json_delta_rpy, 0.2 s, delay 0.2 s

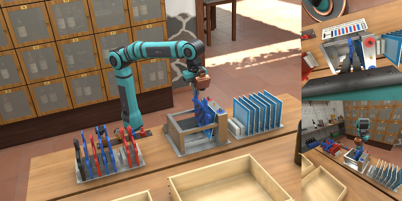R 427 345 1136, 0 0 -100, -20 98 0, 8. Base. Camera 1771 101 1829, -89 1 -46, 7 99 -12

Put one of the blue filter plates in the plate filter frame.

{"arm": {"position": {"x": -2.8, "y": 13.2, "z": -3.8}, "grip": 0.00}}
